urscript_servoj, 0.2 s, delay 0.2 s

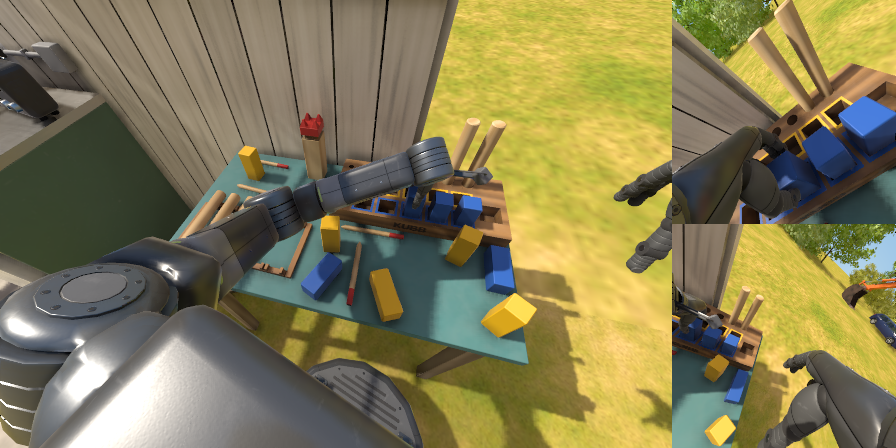R joints 84 46 -51 124 65 -108 63, 438 -184 333, 0 0 -100, 100 0 0, 96, tips 15 -12 123, 23 106 124, 6 106 125, -10 40 67, -21 39 60. L joints 57 18 -54 90 18 -94 62, 578 100 108, 0 2 -100, -96 -26 -1, 40, tips 15 -18 124, 24 -73 126, 6 -72 126, -10 -43 56, -22 -42 51. Torso joints 262. Base. Head 31 50. Camera 91 38 602, 50 33 -80, 51 -86 -4
servoj([1.4684, 0.8075, -0.8833, 2.1693, 1.1399, -1.8839, 1.1030]) # right
rq_move(0) # right
set_thumb([0.015, -0.012, 0.123]) # right
set_index([0.023, 0.106, 0.124]) # right
set_middle([0.006, 0.106, 0.125]) # right
set_ring([-0.010, 0.040, 0.067]) # right
set_little([-0.021, 0.039, 0.060]) # right
servoj([0.9931, 0.3228, -0.9459, 1.5783, 0.3153, -1.6336, 1.0878]) # left
rq_move(150) # left
set_thumb([0.015, -0.018, 0.124]) # left
set_index([0.024, -0.073, 0.126]) # left
set_middle([0.006, -0.072, 0.126]) # left
set_ring([-0.010, -0.043, 0.056]) # left
set_little([-0.022, -0.042, 0.051]) # left
set_torso([0.262])
set_base([0.000, 0.000, 0.0000])
set_head([0.5335, 0.8760])

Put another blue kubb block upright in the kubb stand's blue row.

servoj([1.4683, 0.8072, -0.8836, 2.1685, 1.1395, -1.8836, 1.1024]) # right
set_middle([0.005, 0.106, 0.125]) # right
servoj([0.9866, 0.3226, -0.9479, 1.5725, 0.3100, -1.6223, 1.0892]) # left
rq_move(187) # left
set_thumb([0.016, -0.023, 0.123]) # left
set_index([0.023, -0.070, 0.126]) # left
set_middle([0.006, -0.069, 0.125]) # left
set_ring([-0.010, -0.042, 0.056]) # left
set_base([0.000, 0.000, -0.0004])
